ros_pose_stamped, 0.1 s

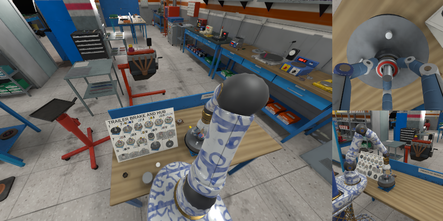R 349 -200 967, -1 -1 -100, 96 27 -1, 39, tips 0 -28 146, 24 13 146, -24 13 146. Base. Head -15 46. Camera 18 130 1616, 67 -18 -72, -26 -97 0
pose: {position: {x: 0.3491, y: -0.2003, z: 0.9671}, orientation: {x: -0.604, y: -0.797, z: 0.004, w: 0.000}}
gripper: {position: 0.0387}
thumb: {thumb_x: 0.0000, thumb_y: -0.0280, thumb_z: 0.1463}
index: {index_x: 0.0237, index_y: 0.0130, index_z: 0.1459}
middle: {middle_x: -0.0239, middle_y: 0.0127, middle_z: 0.1460}
base: {forward: 0.0000, left: 0.0000, turn_left: 0.000}
head: {pan: -0.260, tilt: 0.799}

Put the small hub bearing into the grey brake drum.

pose: {position: {x: 0.3489, y: -0.2012, z: 0.9669}, orientation: {x: -0.604, y: -0.797, z: 0.005, w: 0.001}}
gripper: {position: 0.0250}
thumb: {thumb_x: 0.0000, thumb_y: -0.0270, thumb_z: 0.1463}
index: {index_x: 0.0227, index_y: 0.0130, index_z: 0.1459}
middle: {middle_x: -0.0239, middle_y: 0.0127, middle_z: 0.1470}
